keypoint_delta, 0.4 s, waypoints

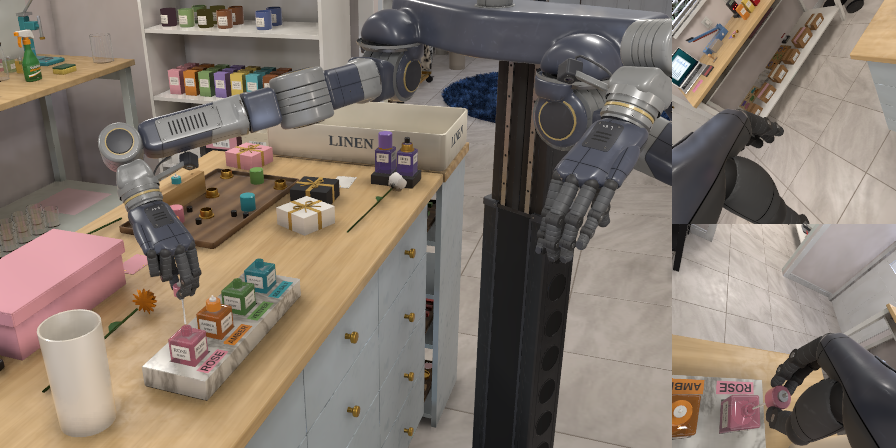R -265 564 1051, 1 100 -2, 63 -2 -77, 17, tips 15 30 124, 24 62 125, 6 62 125, -10 42 56, -22 42 51. L 278 387 831, 0 100 0, 77 0 64, 96, tips 15 12 123, 21 -106 124, 4 -106 125, -13 -107 122, -28 -104 102. Base. Camera 737, -1 40 91, 100 3 0

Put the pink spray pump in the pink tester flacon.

R499537500512499490493500512t502518494i499491497m499491496r500499501l500500500 L500500500499500500499500500 B500500500
